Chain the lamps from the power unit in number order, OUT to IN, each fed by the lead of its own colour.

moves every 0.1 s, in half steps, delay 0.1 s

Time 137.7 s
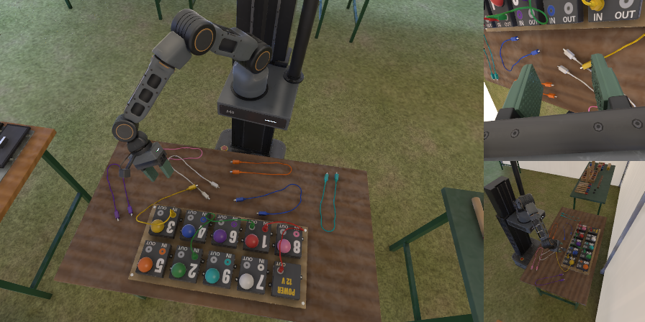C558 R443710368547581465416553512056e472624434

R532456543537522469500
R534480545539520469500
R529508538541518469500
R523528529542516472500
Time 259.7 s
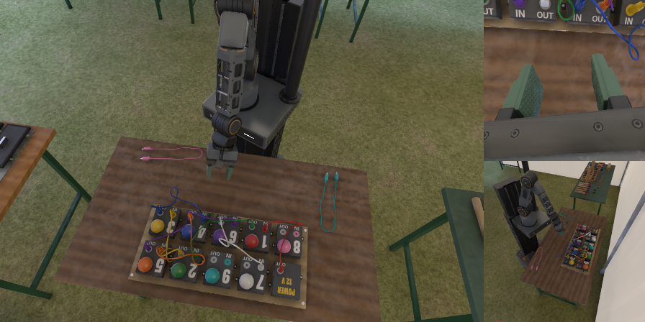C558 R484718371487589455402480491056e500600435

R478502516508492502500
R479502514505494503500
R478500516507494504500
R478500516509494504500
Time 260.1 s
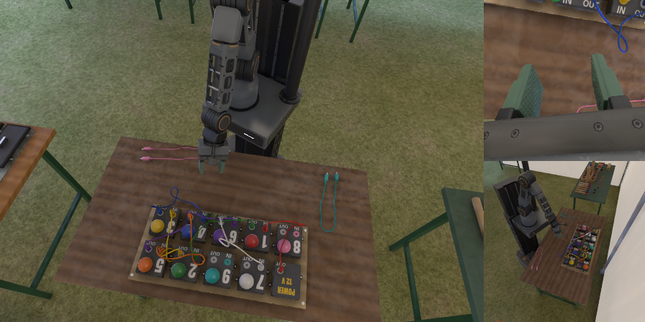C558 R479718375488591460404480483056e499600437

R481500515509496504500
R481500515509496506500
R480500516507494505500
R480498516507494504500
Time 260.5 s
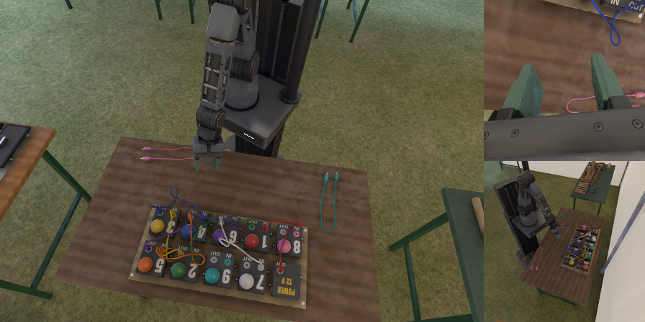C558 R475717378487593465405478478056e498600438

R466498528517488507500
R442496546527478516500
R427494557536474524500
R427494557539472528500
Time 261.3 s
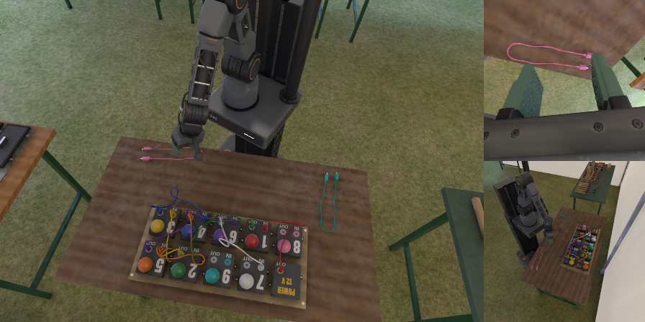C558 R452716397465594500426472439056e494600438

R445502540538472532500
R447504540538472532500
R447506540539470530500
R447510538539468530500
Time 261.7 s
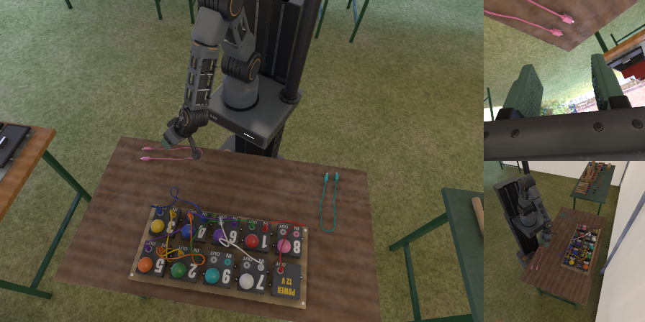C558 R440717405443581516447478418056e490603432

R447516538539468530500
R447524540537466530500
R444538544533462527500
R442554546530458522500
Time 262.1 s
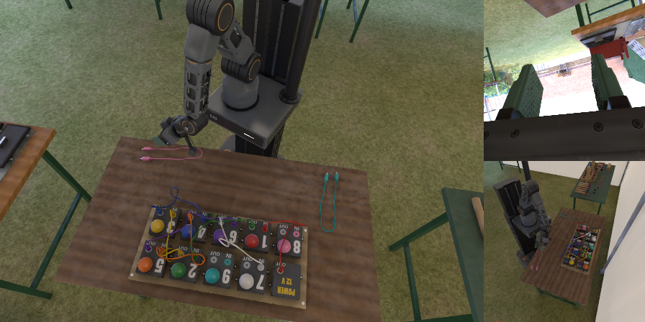C558 R429721414423561519472494404056e480610423

R442572546521456518500
R444586546505458513500
R455586542495468505500
R466572536494486501500
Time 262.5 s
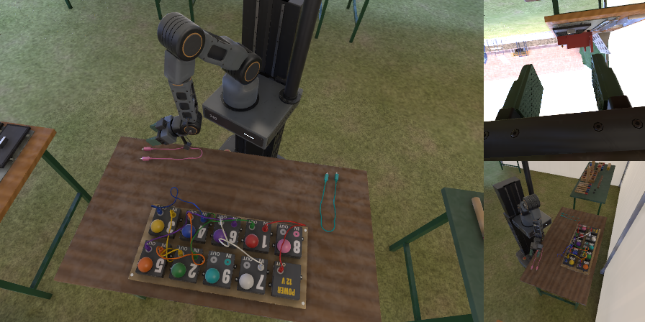C558 R416736423413550500501503400056e455629422

R479546524496498499500
R490520510
hold
hold
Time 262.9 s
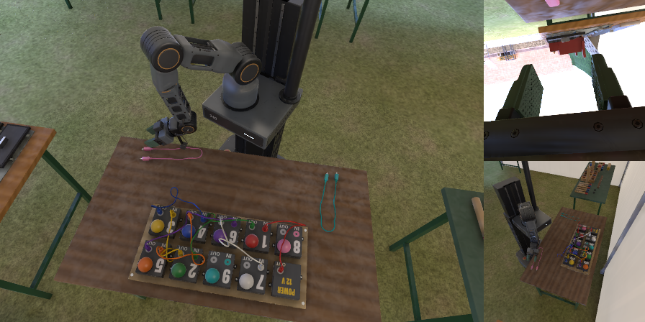C558 R412744427413550496504500400056e449635424

R492522500500500500471
R479542502
R473552503500498500500
R475550501
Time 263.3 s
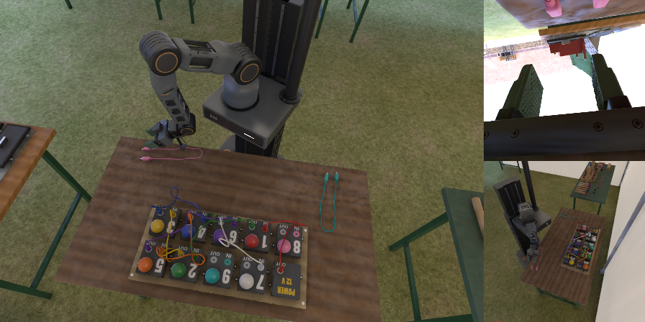C558 R409750427413550496504500400049e444642425

R484548501
R490544500
R496532501
R498520500
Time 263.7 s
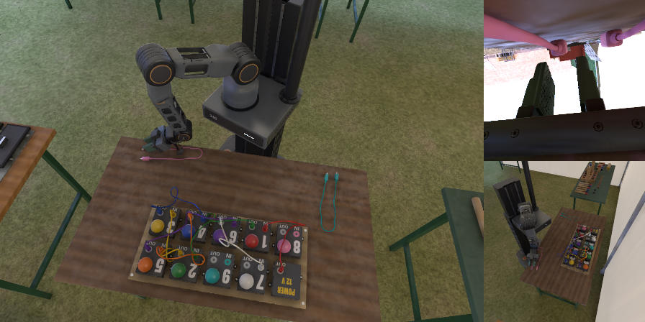C558 R406760428413550496505500400027e440651424

hold
R500502500
R502500500500500500473
hold
hold
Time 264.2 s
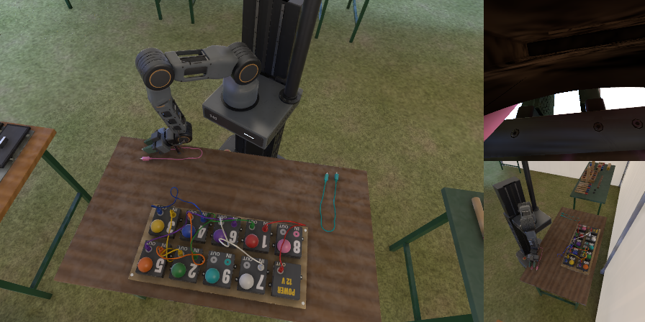C558 R406761428413550496505500400027e440653424

hold
hold
hold
hold
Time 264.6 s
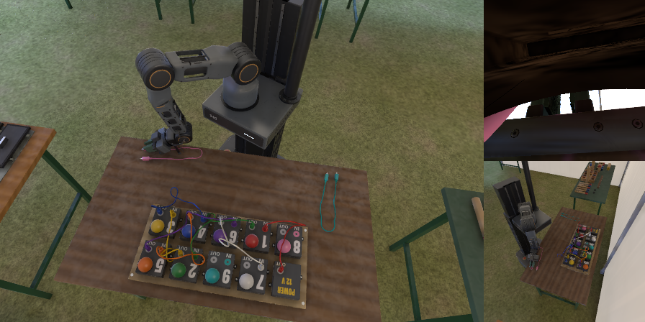C558 R406761428413550496505500400013e440653424

hold
R500474500500500502500
R506448499500502502500
R536432491511508496500
R571430480522516490500
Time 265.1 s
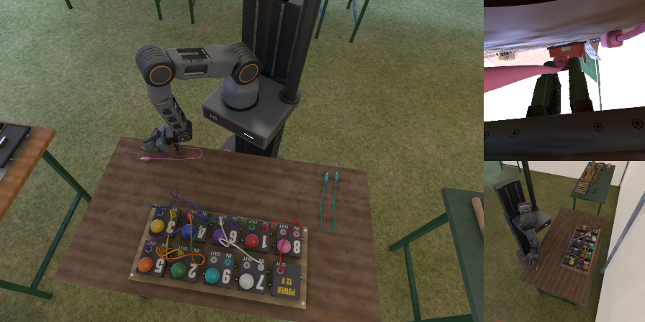C558 R407755428413550497504501400013e445643422

R597438473525520487500
R607450473522522484500
R613460474514526482500
R618464471506530481500
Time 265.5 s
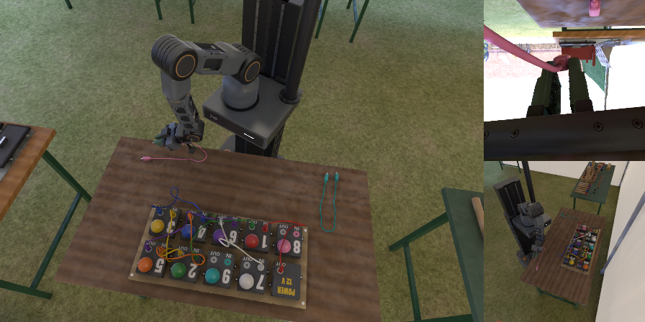C558 R428742422420557517491517402013e469627409

R616468468495534476500
R611474465485538475500
R601480463477538473500
R593484462473538472500
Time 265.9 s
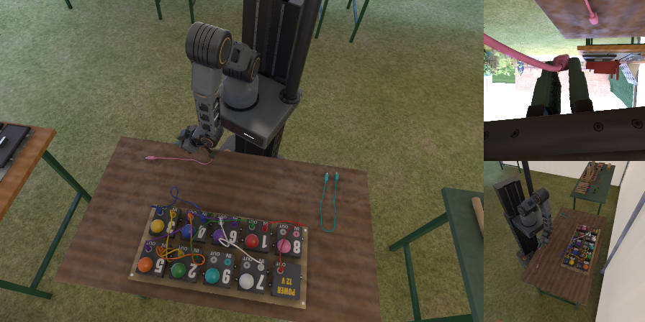C558 R452736415436571531469514406013e490615411

R585488462469538471500
R579490463469536471500
R575492460469536471500
R576492458467536471500
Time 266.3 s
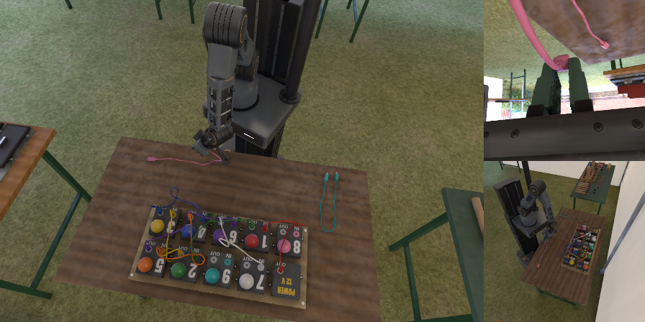C558 R470733408460587528447503415013e497608420

R578494456467534471500
R578494454467534471500
R582494449467534471500
R587494444467532473500
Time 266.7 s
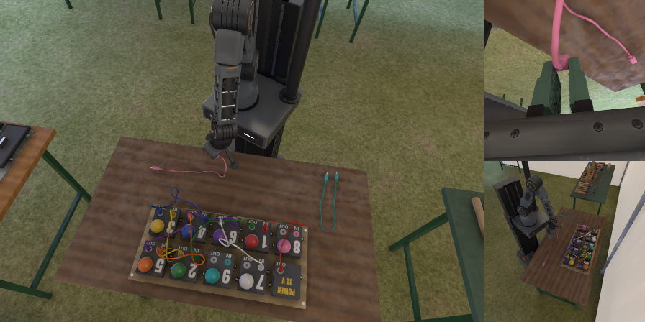C558 R486731398484598513427497431013e501604425

R594494439465532473500
R599494432464532475500
R602494427464532478500
R603494423465532481500
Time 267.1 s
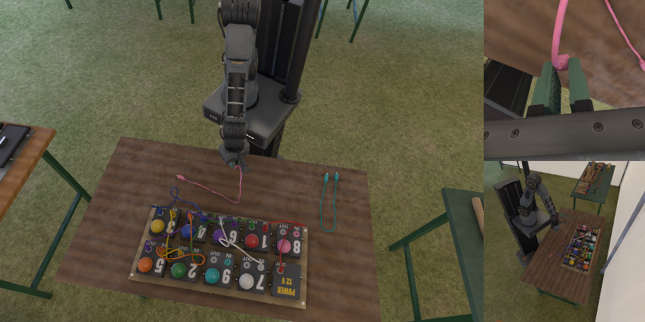C558 R506730385502599489413497451013e507604426

R601494424468528485500
R594492427471526490500
R594492427473528493500
R599494424475532493500
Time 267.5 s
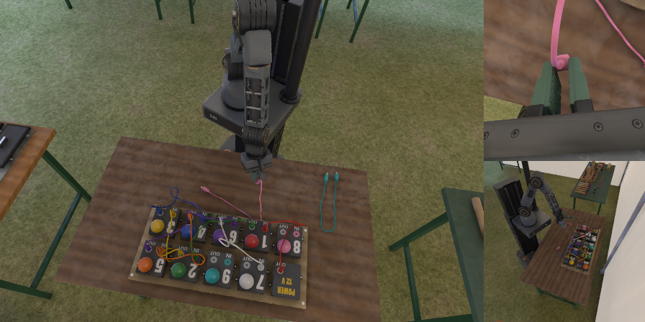C558 R526729370507594466404496471013e516607422

R602496420478536496500
R600500418480538496500
R596506417483542495500
R594514419487546493500
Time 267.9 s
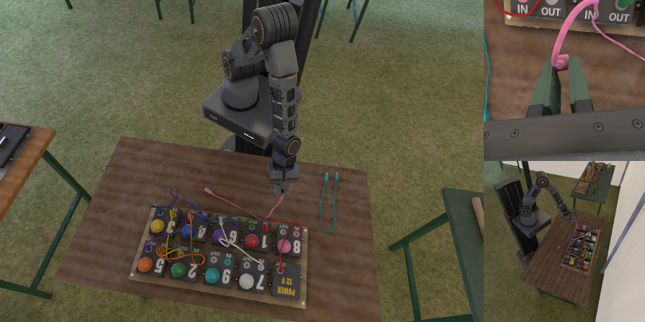C558 R547729353498587451400497498013e530614416

R574536425493546495500
R547558436501544496500
R520568449503532496500
R503564466502516498500
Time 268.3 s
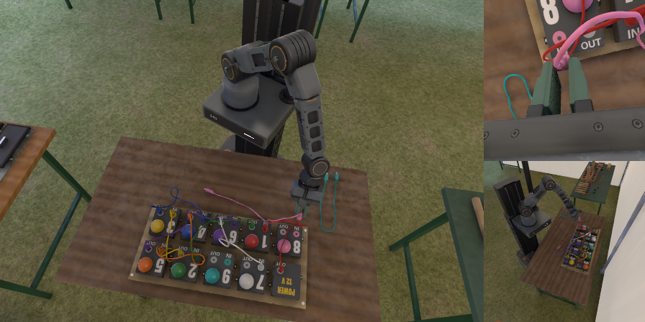C558 R560738339485586452405500530013e541630406

R496542481502506500500
R498518491
hold
hold
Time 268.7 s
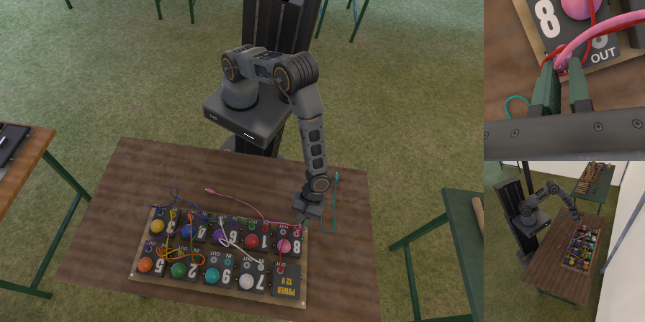C558 R559745335483587453406500534013e542635403

R499512494
R498522487
R498524489
R499518496
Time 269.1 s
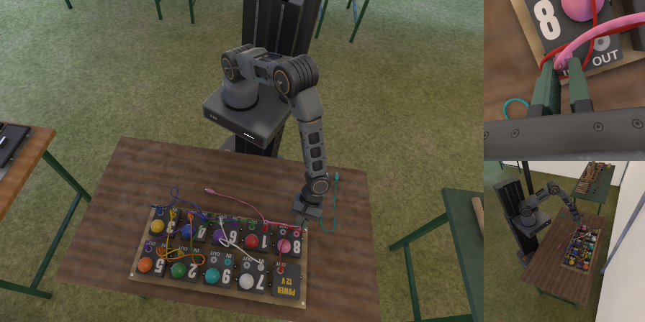C558 R559748334483587453406500534013e542638401

R498516502
R497518504
R497524504
R497528504
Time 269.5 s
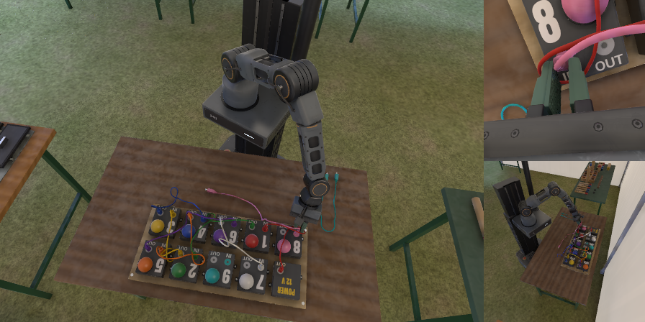C558 R559751333483586452406500534013e543639400

R497526504
hold
hold
R499510504504500499504
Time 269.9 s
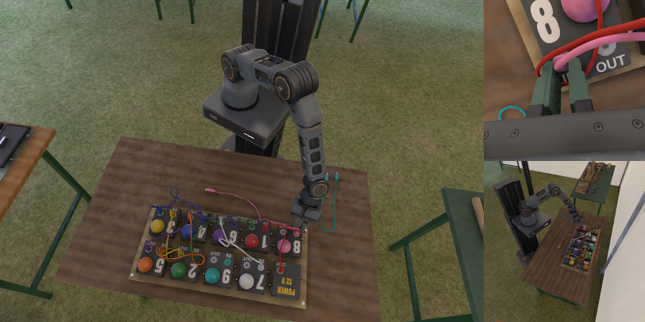C558 R559752333483586452406500534013e543640400

R500502502504500499510
R500500502
hold
hold
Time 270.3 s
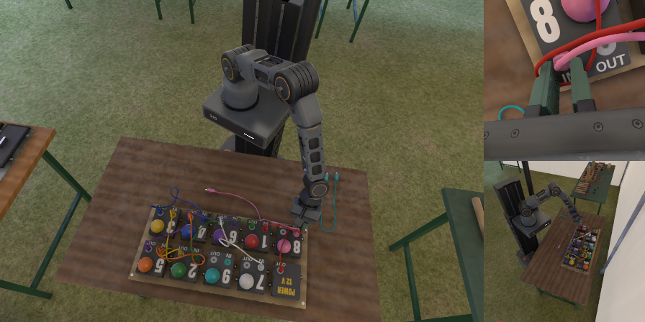C558 R559752334483587453406500534023e543640400

R500494502
R504476511500498500500
R508454522498494500500
R508432530497478495500
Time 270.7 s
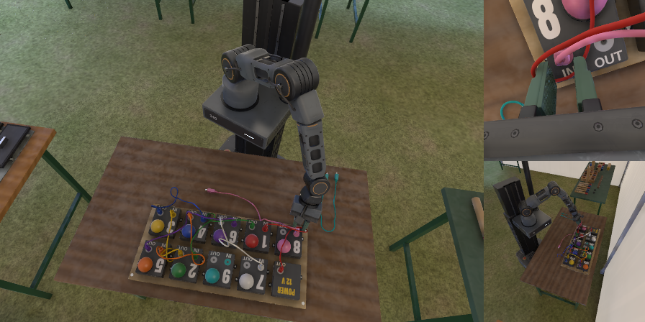C558 R560747336484586452405500532023e542635403

R507418534494460491533
R503410535494450489500
R498410538496448489500
R473418544500452490500
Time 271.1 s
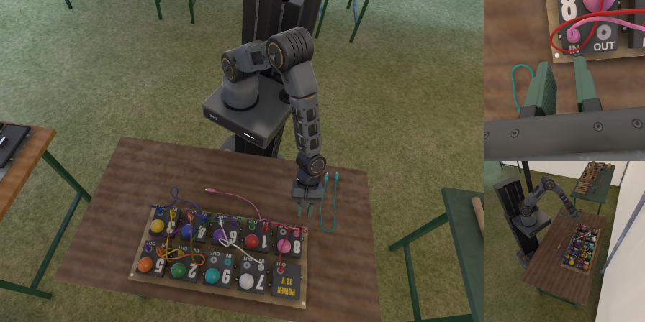C558 R561728343507585447400508500028e533618413

R443430550507454493500
R419456549515462499500
R403480546520468504500
R395496544524470511500
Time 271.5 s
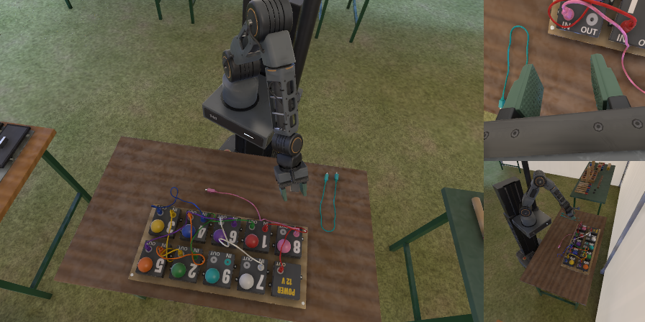C558 R546718354523588459405512472056e519606423

R387498545529470516500
R385496544532472523500
R387496543531472529500
R394498540532472535500
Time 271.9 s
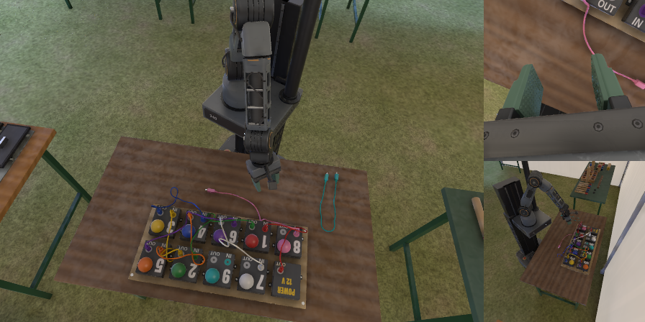C558 R523717363515597483412506453056e510604426

R403500536531474537500
R414506530531474539500
R424512526531476541500
R433518521531476541500
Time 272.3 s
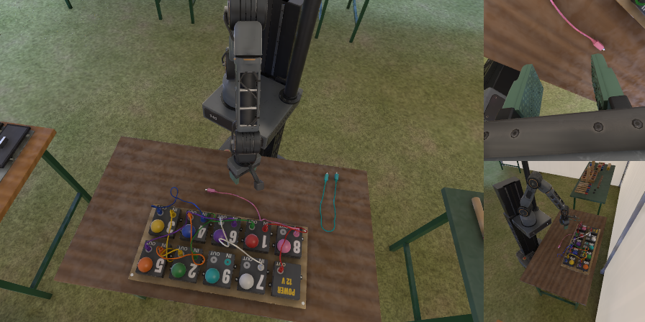C558 R504718371489599506422495437056e508605424

R442524517529476538500
R453530513529474538500
R462534509529472538500
R470540506527470538500
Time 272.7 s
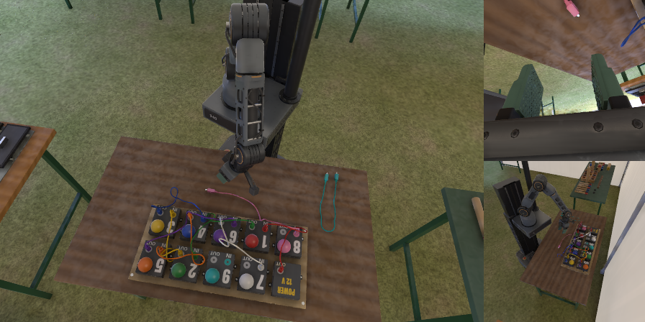C558 R493724374459589522438491422056e510611414

R475542503527470538500
R481542502525468538500
R485542501524468535500
R485542501522466535500
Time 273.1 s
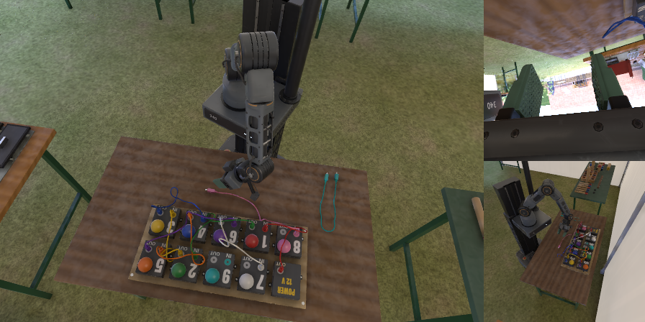C558 R489732375432569524460493409056e517623402

R485544501522466535500
R487544504517474528500
R487546505513486517500
R487534505509496508500
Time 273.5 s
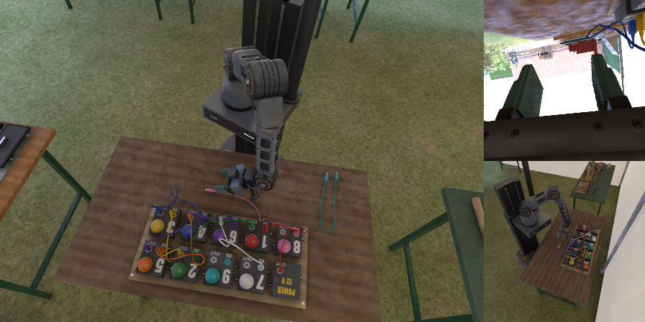C558 R486742375416551518478499402056e522636393

R493516503
R500502500500500500500
R500500500
R500500500500500500471
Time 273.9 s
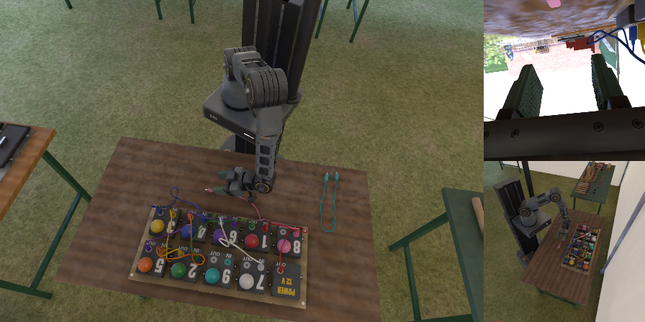C558 R485744375415550519479500402056e522639392

R493514503
R482534507
R472548509500502500500
R472552509
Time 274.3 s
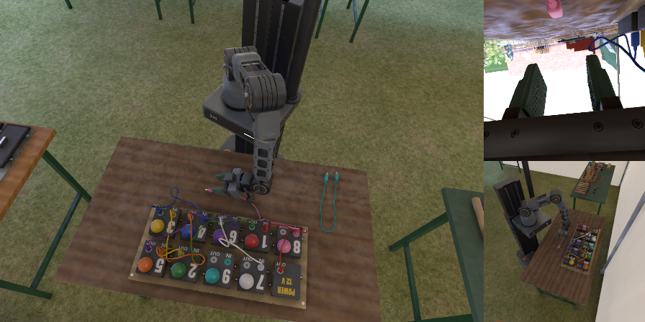C558 R482750376415550519478500402038e520644389

R476550507498502500500
R485546505
R491536502
R498524502
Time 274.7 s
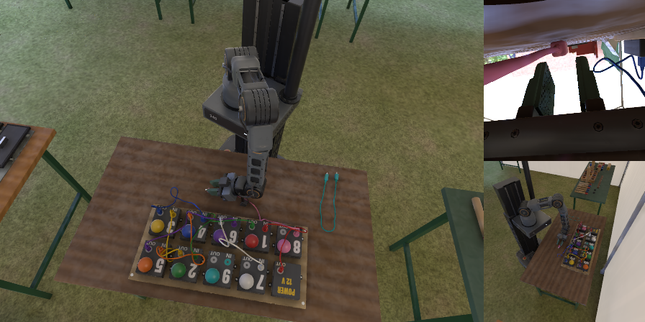C558 R478760378416550520477500403027e518652386

R500514500
hold
hold
R500498500500500498473
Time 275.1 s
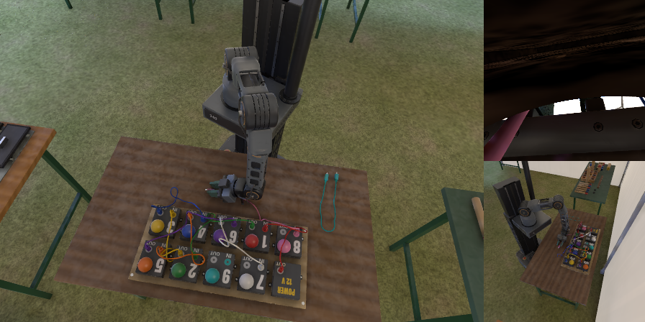C558 R478762378416550520477500403027e518654385

hold
R500500500500500500500
hold
hold
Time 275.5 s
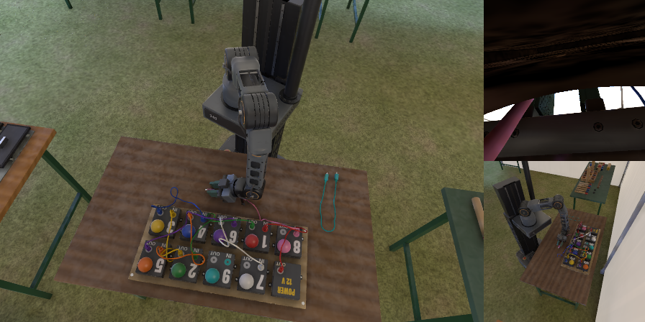C558 R478762378416550520477500403020e518654386

hold
hold
hold
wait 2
R500474500498500500500
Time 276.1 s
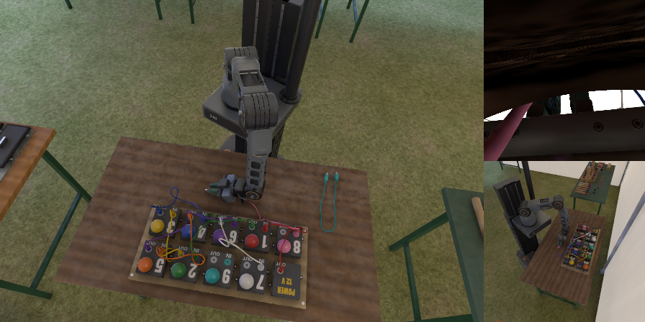C558 R478762378416550520477500403013e518654386

R500444498496502497500
R501420494493516486500
R503410486491530474500
R507406477489536465500
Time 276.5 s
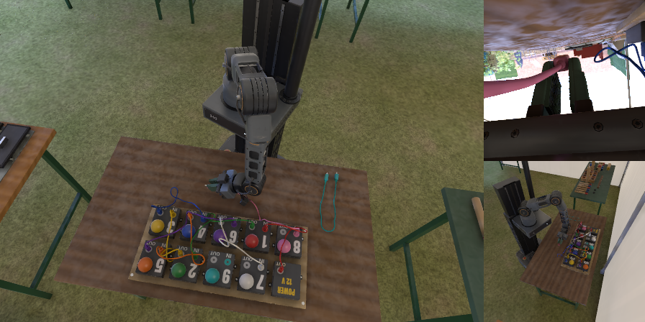C558 R479746376424559525467498406013e514637392

R509410473487536461500
R511416467484530460500
R512420460478526457500
R516428448474520456500
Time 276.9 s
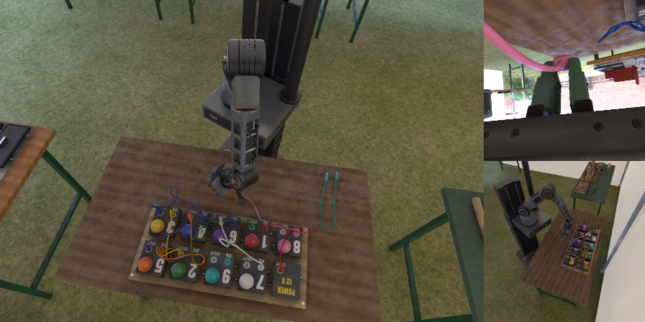C558 R481728369452582531446500416013e506619404

R523438435472516456500
R528450422472510456500
R532458413471506453500
R533468405468502455500
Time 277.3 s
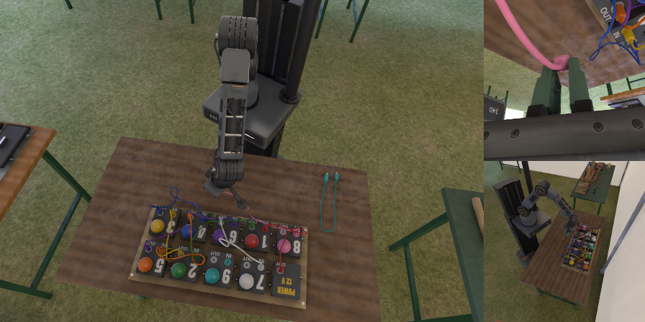C558 R487716353484598515440502420013e502614411

R537476395466500456500
R540486390464496456500
R543494386464494458500
R546508383463492460500
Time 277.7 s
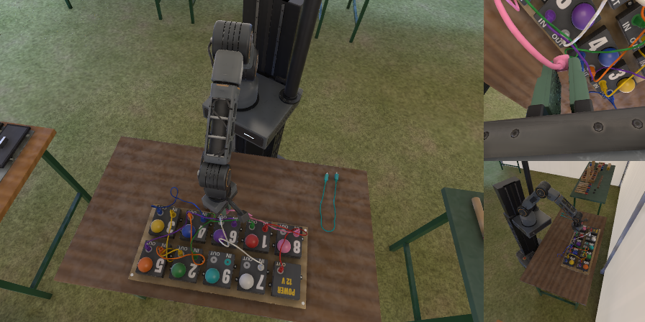C558 R495712330515598490442500419013e498618406

R550528384464492464500
R548560402470496467500
R545590427477498471500
R537614456490498480500
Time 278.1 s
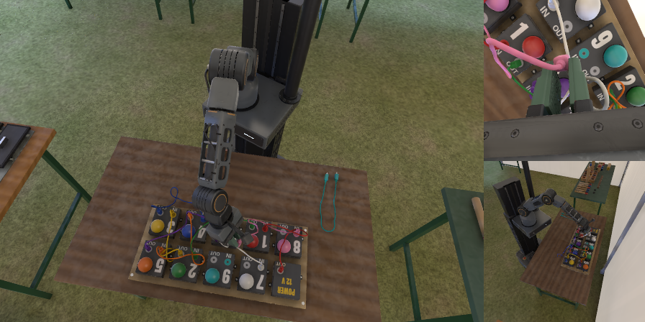C558 R504723309538587470445496417013e497633394

R529620475502496492500
R523604488507496497500
R517578495
R510544500
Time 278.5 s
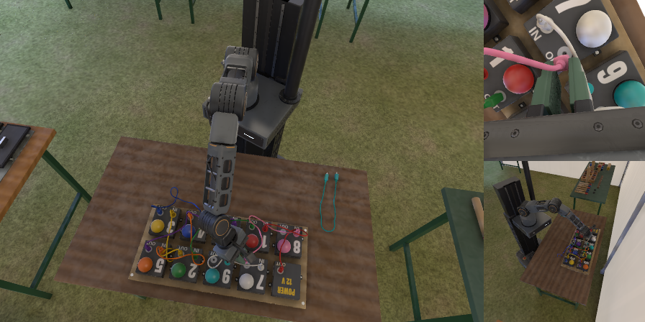C558 R509743305543586473447500415013e497650386

hold
hold
R500502502502498500500
hold
